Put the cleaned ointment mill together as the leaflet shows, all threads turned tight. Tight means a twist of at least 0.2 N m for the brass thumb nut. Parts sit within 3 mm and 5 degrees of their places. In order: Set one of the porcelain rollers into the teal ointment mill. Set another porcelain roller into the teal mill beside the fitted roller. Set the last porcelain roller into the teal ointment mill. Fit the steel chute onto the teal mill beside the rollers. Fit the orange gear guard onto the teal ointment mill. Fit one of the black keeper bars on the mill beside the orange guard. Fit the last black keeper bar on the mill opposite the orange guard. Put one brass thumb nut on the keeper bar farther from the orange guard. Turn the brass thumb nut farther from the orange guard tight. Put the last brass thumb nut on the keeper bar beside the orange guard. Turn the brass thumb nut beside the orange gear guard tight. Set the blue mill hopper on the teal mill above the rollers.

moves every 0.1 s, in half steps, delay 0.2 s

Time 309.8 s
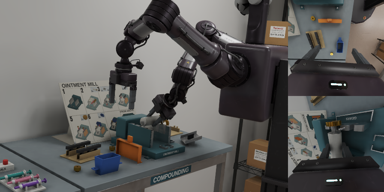C510 R518606704453574547553567448039e572502718 L486577636500600500567500425110e516489569

R502506499
R504508499
R504508501
R504508501
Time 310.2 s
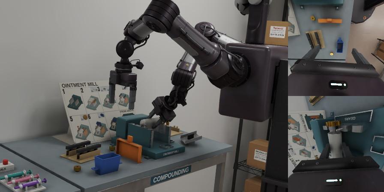C510 R518608704453574547553567448039e572504718 L486577636500600500567500425110e516489569

R504506499
R504506499
R504508499
R504508499
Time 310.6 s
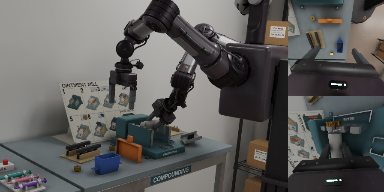C510 R518611704453574547553567448039e571505717 L486577636500600500567500425110e516489569

R504508499
R504506501
R504506501
R504506501
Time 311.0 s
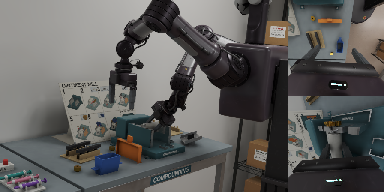C510 R518613704452574547553567448039e570507717 L486577636500600500567500425110e516489569

R504508499
R504508499
R504508499
R504506499
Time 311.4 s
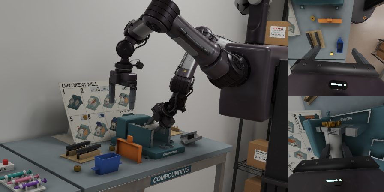C510 R518616704453574547553567448039e569509717 L486577636500600500567500425110e516489569

R504506499
R504506499
R504506499e496504493
R504504501
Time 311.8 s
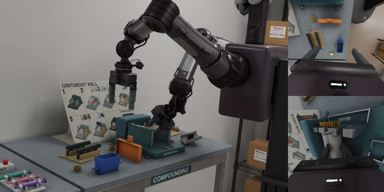C510 R518618704452574547553567448039e568511717 L486577636500600500567500425110e516489569

hold
hold
hold
R504496501
